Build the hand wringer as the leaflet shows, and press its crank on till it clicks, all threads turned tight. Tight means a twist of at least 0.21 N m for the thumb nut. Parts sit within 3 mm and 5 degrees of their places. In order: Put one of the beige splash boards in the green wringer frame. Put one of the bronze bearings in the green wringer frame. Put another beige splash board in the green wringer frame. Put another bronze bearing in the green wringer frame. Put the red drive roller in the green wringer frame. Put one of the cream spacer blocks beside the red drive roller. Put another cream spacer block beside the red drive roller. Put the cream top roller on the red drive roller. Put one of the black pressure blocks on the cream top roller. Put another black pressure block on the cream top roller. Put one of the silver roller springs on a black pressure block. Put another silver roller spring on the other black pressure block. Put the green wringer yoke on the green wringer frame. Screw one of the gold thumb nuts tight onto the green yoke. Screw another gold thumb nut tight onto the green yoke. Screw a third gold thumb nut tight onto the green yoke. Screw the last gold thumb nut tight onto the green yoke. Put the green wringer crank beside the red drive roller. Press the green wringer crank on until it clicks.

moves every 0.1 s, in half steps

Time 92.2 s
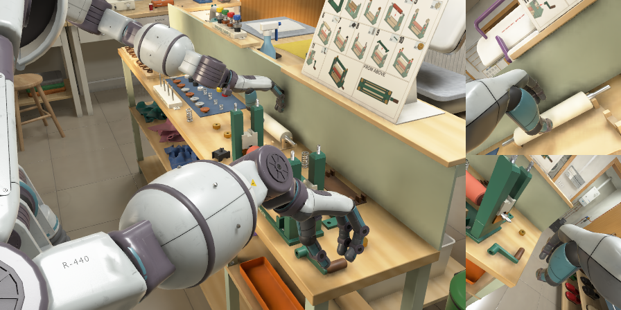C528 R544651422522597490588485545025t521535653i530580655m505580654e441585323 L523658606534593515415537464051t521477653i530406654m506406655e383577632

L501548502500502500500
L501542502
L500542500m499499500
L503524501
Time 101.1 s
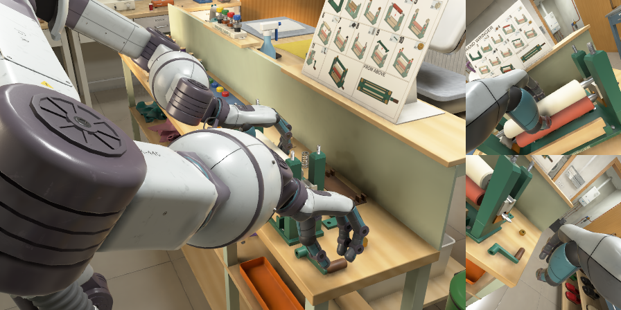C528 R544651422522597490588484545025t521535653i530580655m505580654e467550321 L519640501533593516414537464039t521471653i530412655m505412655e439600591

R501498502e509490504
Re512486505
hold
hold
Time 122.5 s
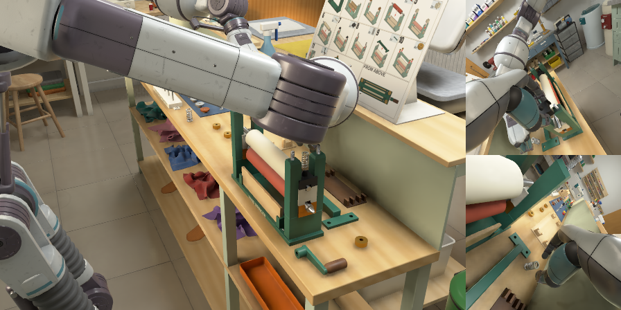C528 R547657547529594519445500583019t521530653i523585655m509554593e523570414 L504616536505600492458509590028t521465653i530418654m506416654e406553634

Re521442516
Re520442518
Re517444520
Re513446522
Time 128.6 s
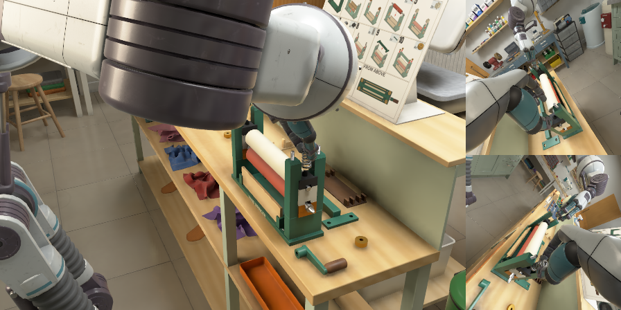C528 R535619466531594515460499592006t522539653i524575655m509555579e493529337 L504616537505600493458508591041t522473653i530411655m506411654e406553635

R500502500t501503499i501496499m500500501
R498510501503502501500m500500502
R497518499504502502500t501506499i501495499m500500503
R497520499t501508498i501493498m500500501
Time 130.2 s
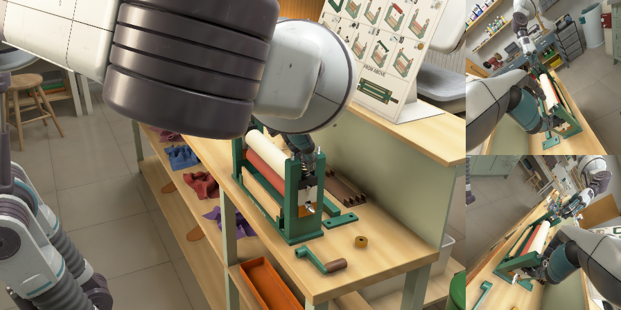C528 R535624466530594516461497592006t522538653i524576655m509554586e493531338 L504616537505600493458508590045t521476654i529406656m506416651e406553635

Lt500531500i493470499m502527454
Lt500529497i494475496m503517457
Lm502506474
Lm500501487
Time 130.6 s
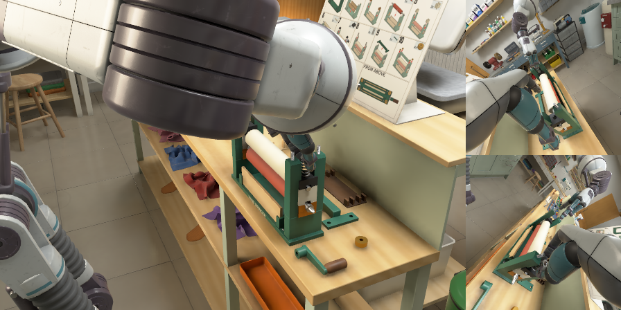C528 R535624466530594516461497592006t522539653i524576655m509554586e493531338 L504616537505600493458508590083t521512652i522371653m509446599e406553635

Lm500501493
Rm500500501 Lt500496501i500501500m500500496
Rt500501500i500499500 L497500511t500492501i500504501
Rt500499500i500501500m500500499 L490502527501502502500t500489501i500507501m500500499
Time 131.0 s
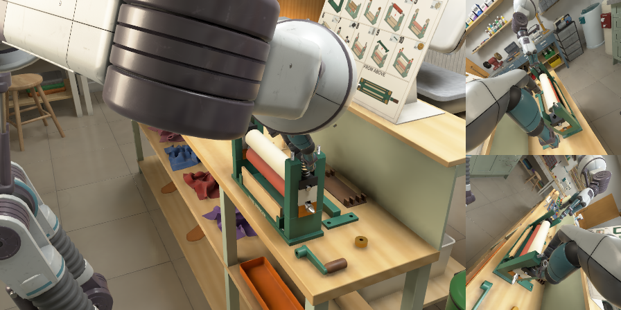C528 R535624466530594516461497592007t522538654i523576656m509554587e493531338 L503616539505600493458508591075t522507653i522377655m509445593e405553635

Rm500500499 L483504547503506501500t500489500i500506500
R501498502t500499500i500501500 L479506563503506501500t500490500i500506499
R501484502t500499500i500501500 L475510572503506501500t500490500i500507499e451490515
R500468500t500498500i499502500 L474514578502506503500t500489500i500508499e450488513
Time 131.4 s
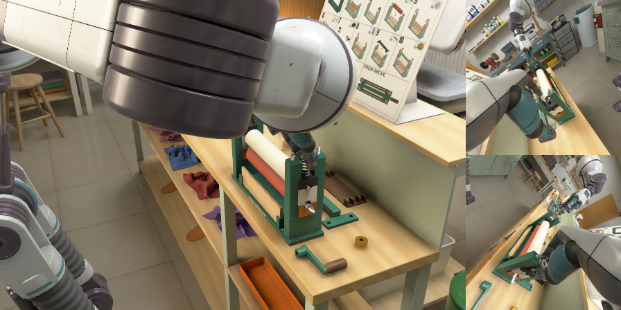C528 R535622466530594516461497592009t522537654i523578655m509554586e493531338 L499617551504600495462507592058t522494653i522387655m509446593e397552638

R500460500t500494500i499506500m500500501 L472518579502504503500t500489500i500509500
R500464500t500493500i499508500m500500503 L474522578504502502500t500489500i500510500
R499480498t500495500 L472530575t500490500i500510500
R500490500t500498500m500500503 L476530574504500502500t500491500i500511500
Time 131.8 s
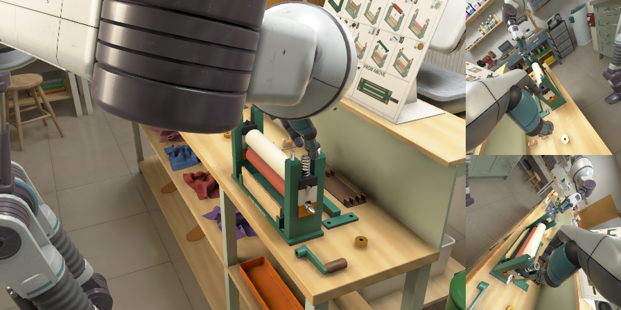C528 R535616466530594516461497592019t522531654i522585655m509554589e491529337 L493622567503600496464505593038t522481653i522399655m509446593e386551639

Rm500500503 L475534572t500491500i500511500e460496507
L475536572504498502500t500491500i500511500e462494506
Ri500499500m499500503 L475540572t500501500i500503500e461498504
L474538571503496501500t500495499i500507499m500500498e462500502
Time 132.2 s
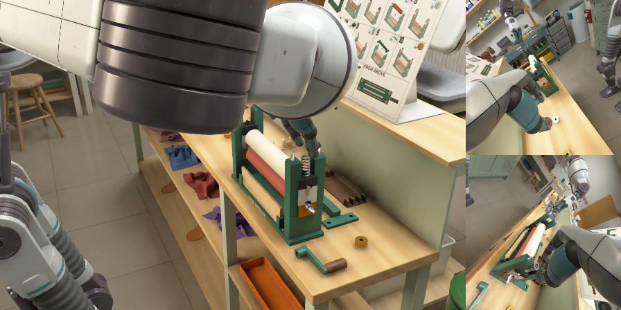C528 R535616466530594516461497592019t521530654i522586655m509554592e491529336 L488629582502600498463503593027t522475653i522409655m509446593e378551641

Ri500499499 L472538570503494501500t500501500i500502500m500499500e462500502
L470536571503494501500t500497500i500504500m500500501e462498502
L467536570501494502500t500497500m500500501e462498502
L467534570501494502500t500493499i501507499m500500499e462496502
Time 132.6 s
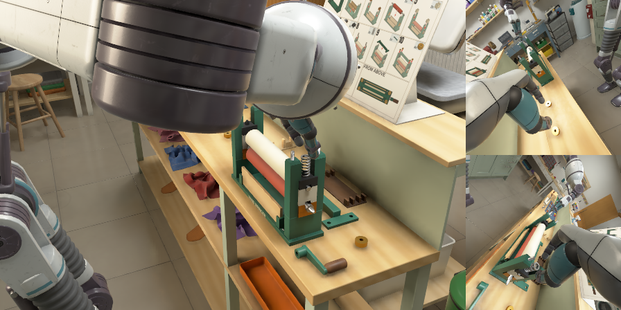C528 R535616466530594516461497592019t521530654i523585655m508554593e491529337 L481637597501600499459502591021t522471653i522413655m509446593e370550641

L463532568503494501500t500501500i500500501m500500499e462496502
L462530569503494501500t500500501i500500501m500500501e461494500
L459528568503492501500t500494499i501507499m500500499e461492500
L460526570500492500500t500499500i500500499m500500501e462490499
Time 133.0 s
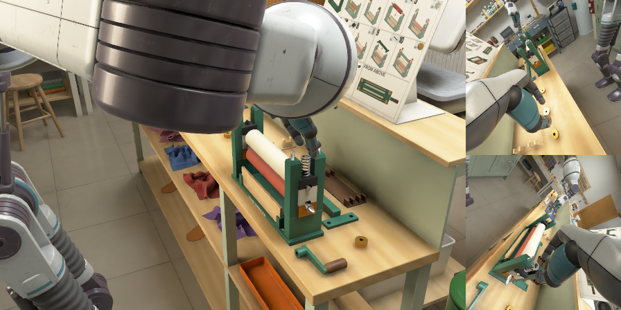C528 R535616466530594516461497592019t521530654i523585655m508554593e491529336 L473643611501600500454500589015t522467653i523419654m509446592e362549641

L454530569501492502500
L456522567500492500500
L455522566500492500500
L453524567500490500500
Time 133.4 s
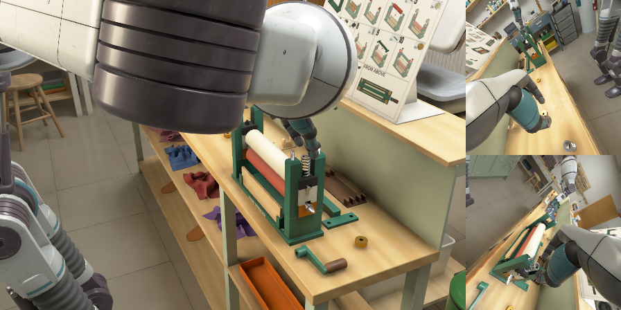C528 R535616466530594516461497592019t521530654i523585655m508554593e491529336 L463648624501600500449501586019t521469653i523414654m509446593e354548640

L455522566503490501500
L456524563503492501500
L465526551501494502500
L474532539500496500500
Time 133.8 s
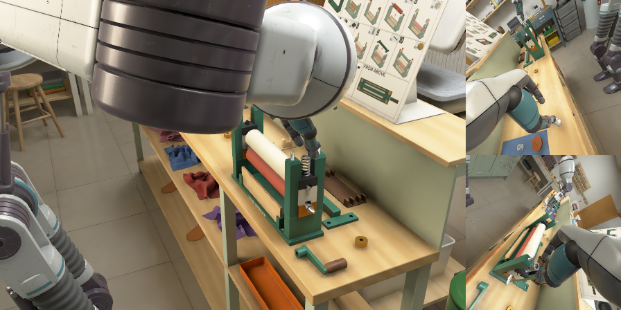C528 R534616466530594516461497592019t521530654i523585655m508554593e491529336 L455653636500600500444500583019t521469653i523414654m509446593e348547640

L485530522500498500500
L493528511
L499516503
hold
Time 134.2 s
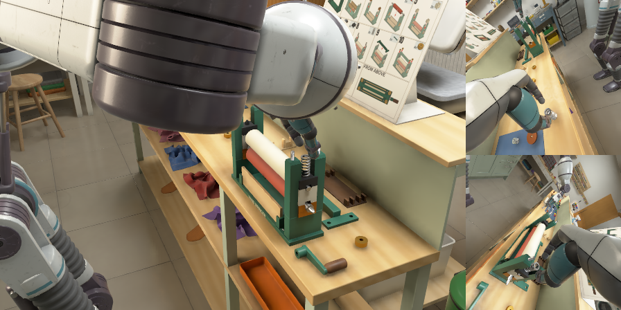C528 R535616466530594516461497592019t521530654i523585655m508554593e491529336 L454658638500600500444500583019t521469653i523414654m509446593e349548639

hold
hold
hold
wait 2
Re505482504
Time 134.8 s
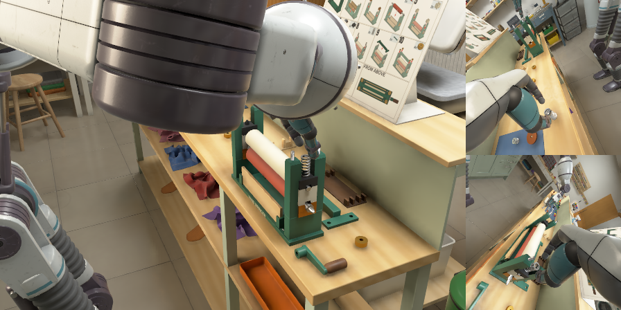C528 R535616466530594516461497592019t521530654i523585655m508554593e491529336 L454658638500600500444500583019t521469653i523414654m509446593e349548639

Re507472508
Re508468509
Re508468509
Re509466511
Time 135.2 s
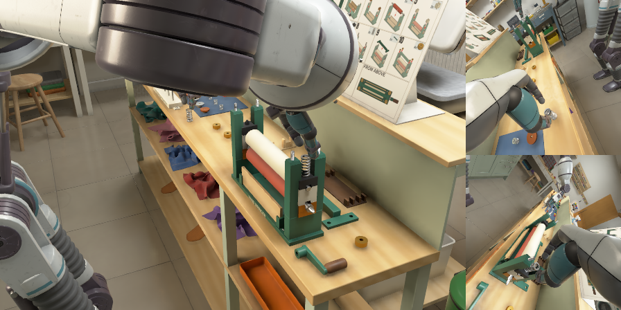C528 R534616466530594516461497592019t521530654i523585655m508554593e493523338 L453658638500600500444500583019t521469653i523414654m509446593e349548639

R502500499e509466511
Re510464513
Re511464515
Re508462514
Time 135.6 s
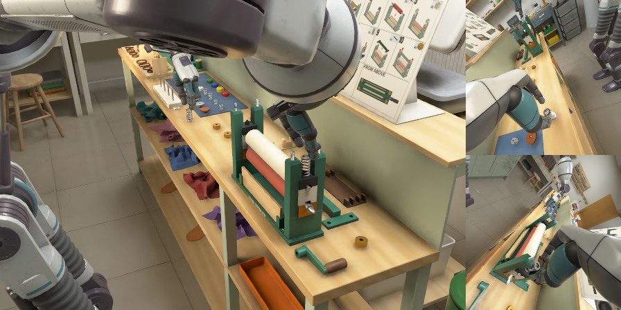C528 R535616466530594517461496592019t521530654i523585655m508554593e495517341 L453658638500600500444500583019t521469653i523414654m509446593e349549640

Re508460518
R499502498e509468516
hold
hold
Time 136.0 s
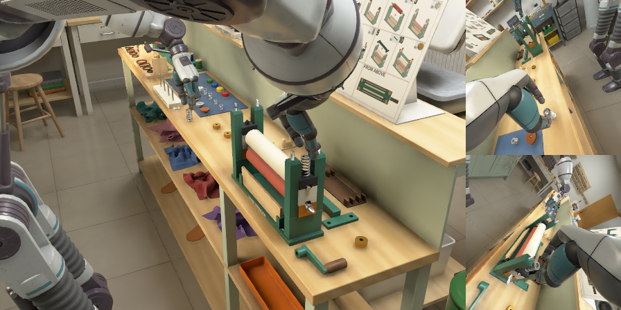C528 R534617466530594516461496592019t521530654i523585655m508554593e496510343 L453658638500600500444500583019t521469653i523414654m509446593e349549640

hold
L500498500
hold
hold
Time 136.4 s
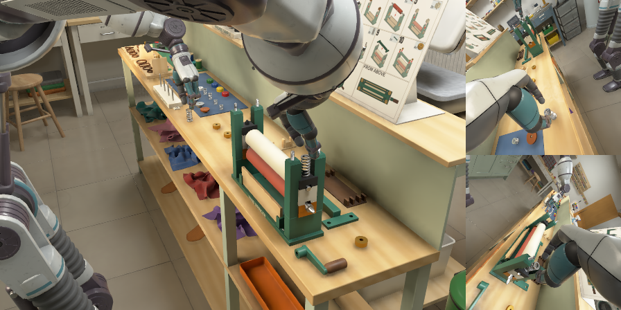C528 R535616466530594516461496592019t521530654i523585655m508554593e496510343 L453658638500600500444500583019t521469653i523414654m509446593e349548640

L501512502
L500524500t500499500
L500530500t500501500e514506501
L500526500t500497500i500502500m500500499
